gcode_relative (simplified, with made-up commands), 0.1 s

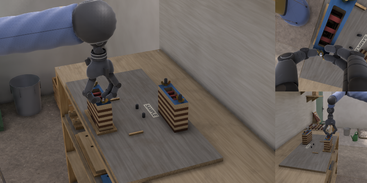R 609 -190 155, 0 0 -100, 95 30 0, 17, tips 0 -21 159, 15 19 160, -15 19 160. Base. Camera 200 -1721 1025, 30 83 -47, 93 -36 -3

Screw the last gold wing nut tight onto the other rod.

G91 G1 X-0.3 Y-0.2 Z1.7 A-0.3 B-0.3 C7.0 S15.2
M100 (thumb) 0.0 0.3 -0.9
